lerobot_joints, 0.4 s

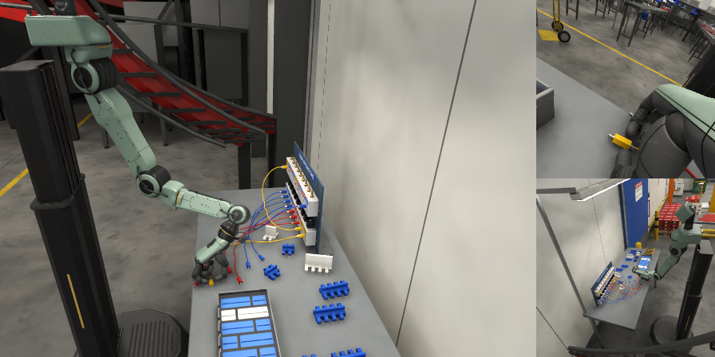R joints 27 19 63 -31 -107 152, 406 -311 1, 2 -26 -96, -100 -7 0, 11, tips 22 35 128, 23 78 131, 8 52 89, -14 49 79. Torso joints 826. Base. Camera 387 -1327 885, 19 88 -43, 98 -21 1
{"j1.pos": 26.8, "j2.pos": 18.5, "j3.pos": 62.6, "j4.pos": -30.6, "j5.pos": -106.6, "j6.pos": 152.2, "grip.pos": 9, "thumb_x.pos": 22.0, "thumb_y.pos": 35.1, "thumb_z.pos": 128.3, "index_x.pos": 23.2, "index_y.pos": 77.7, "index_z.pos": 130.9, "middle_x.pos": 7.8, "middle_y.pos": 52.4, "middle_z.pos": 89.3, "ring_x.pos": -13.6, "ring_y.pos": 48.6, "ring_z.pos": 79.4, "t1.pos": 825.7, "forward.pos": 0.0, "left.pos": 0.0, "turn_left.pos": 0.0}

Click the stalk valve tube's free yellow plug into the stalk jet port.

{"j1.pos": 26.7, "j2.pos": 18.6, "j3.pos": 62.6, "j4.pos": -30.6, "j5.pos": -106.7, "j6.pos": 152.2, "grip.pos": 7, "thumb_x.pos": 22.0, "thumb_y.pos": 38.0, "thumb_z.pos": 128.3, "index_x.pos": 23.7, "index_y.pos": 74.0, "index_z.pos": 130.0, "middle_x.pos": 7.8, "middle_y.pos": 52.1, "middle_z.pos": 89.5, "ring_x.pos": -13.6, "ring_y.pos": 48.6, "ring_z.pos": 79.5, "t1.pos": 825.7, "forward.pos": 0.0, "left.pos": 0.0, "turn_left.pos": 0.0}
